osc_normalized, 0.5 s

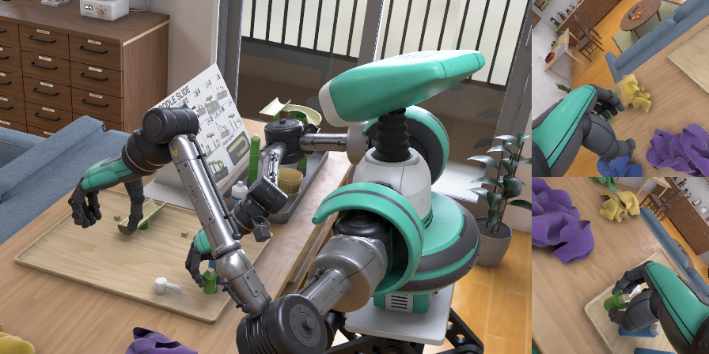R 365 128 100, 1 1 -100, 90 43 1, 19, tips 15 27 124, 24 62 125, 6 61 125, -9 40 62, -21 40 55. L 433 388 371, 0 -1 -100, -100 -1 0, 50, tips 15 -14 124, 21 -79 126, 4 -80 125, -12 -80 122, -27 -82 109. Base. Camera -63 1220 975, 25 -84 -47, -94 -33 9

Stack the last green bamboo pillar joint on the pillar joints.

[0.095, -0.508, 0.392, -0.001, -0.002, 0.073, 0.91, 0.000, 0.000, 0.000, 0.000, 0.000, 0.000, 0.000, 0.000, 0.000, -0.005, 0.005, -0.023, -0.002, 0.003, -0.014, 0.000, 0.000, 0.000, 0.000, 0.000, 0.000, -0.05, 0.000, 0.000, 0.000, 0.000, 0.000, 0.000, 0.000, 0.000, 0.000, 0.000, 0.000, 0.000, 0.000, 0.000, 0.000, 0.000, 0.000, 0.000]
